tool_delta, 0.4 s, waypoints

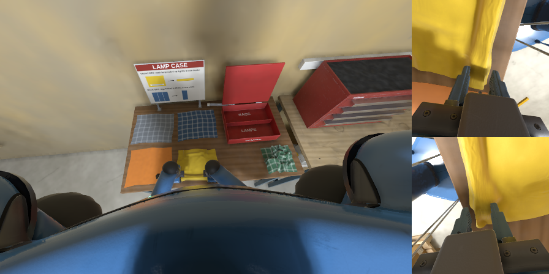R 31 880 170, 0 100 0, -3 0 100, 36. L -168 882 166, 0 100 0, 4 0 -100, 36. Base. Head -6 63. Camera 920, 0 89 46, 100 0 0

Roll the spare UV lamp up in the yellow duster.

R501503500500500500512 L500497499500500500513 B500500500
